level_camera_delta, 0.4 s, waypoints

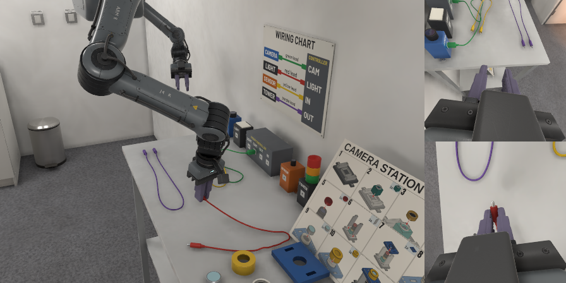R -35 613 954, -14 98 17, 77 0 64, 12. L -135 503 1658, 11 57 -82, -99 0 -13, 30. Base. Camera 685, 0 42 91, 100 1 0

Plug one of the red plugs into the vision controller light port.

R530490610500561500489 L501500500500501500500 B500500501
